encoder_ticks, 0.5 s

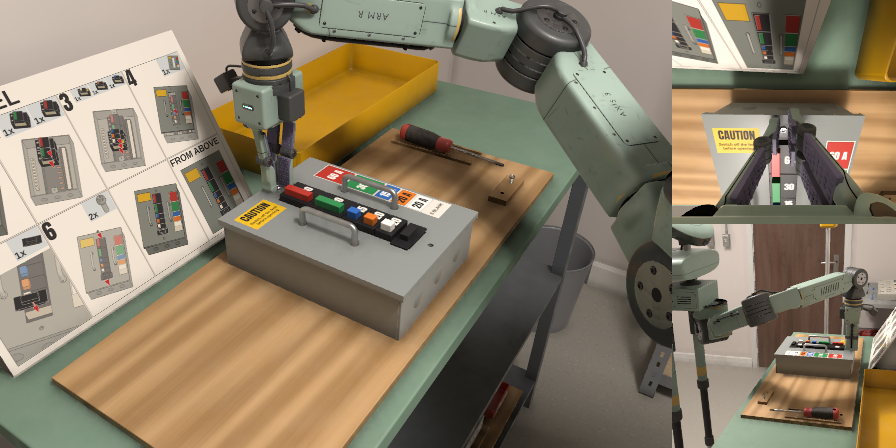R joints 47 112 -82 85 -68 99 44, 763 -13 105, 0 0 -100, -6 -100 0, 10. Torso joints 583. Base. Camera 300 608 548, 42 -71 -56, -86 -50 0
2588,3323,1115,3018,1270,3177,2553,10,583,0,0,2048

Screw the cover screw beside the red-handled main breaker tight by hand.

2574,3268,1175,3027,1215,3229,1889,12,583,0,0,2048
